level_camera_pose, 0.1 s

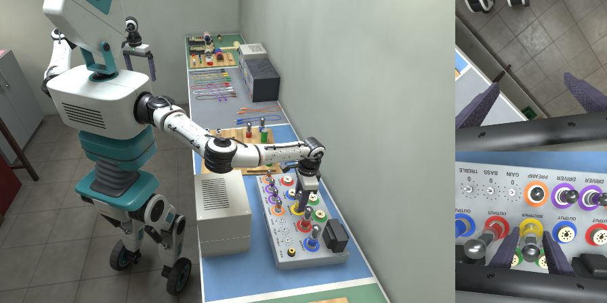R 258 816 670, 0 100 -1, -4 1 100, 46. L -456 633 1377, 0 100 0, -93 0 37, 128. Base. Camera 916, -1 64 77, 100 1 0
R564704418500600499496501600046 L386658594500600500407500537128 B500500500

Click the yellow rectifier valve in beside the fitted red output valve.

R565703417499600499496501600052
